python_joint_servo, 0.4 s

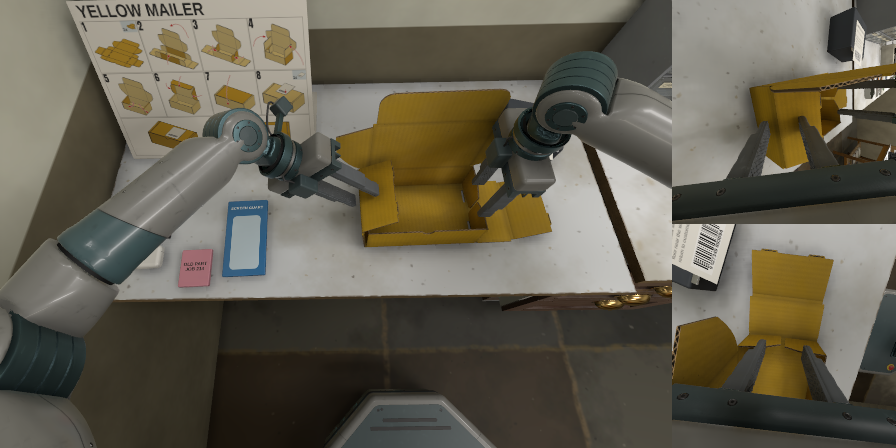R joints 74 18 -72 83 72 -99 151, 667 -64 79, 1 0 -100, -100 1 -1, 57. L joints 73 46 -81 84 117 -60 27, 671 168 88, 2 -70 -71, 2 -71 70, 46. Torso joints 684. Base. Camera 383 211 636, 38 1 -92, -1 -100 -1
right.servo_j([1.284, 0.317, -1.263, 1.450, 1.263, -1.734, 2.644])
right.gripper.move(0.057)
left.servo_j([1.267, 0.809, -1.411, 1.474, 2.043, -1.040, 0.469])
left.gripper.move(0.046)
torso.move(0.684)
base.move(0.000, 0.000, 0.000)

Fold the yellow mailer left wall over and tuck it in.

right.servo_j([1.272, 0.318, -1.271, 1.452, 1.253, -1.724, 2.643])
left.servo_j([1.327, 0.746, -1.505, 1.486, 1.924, -1.039, 0.591])
left.gripper.move(0.042)
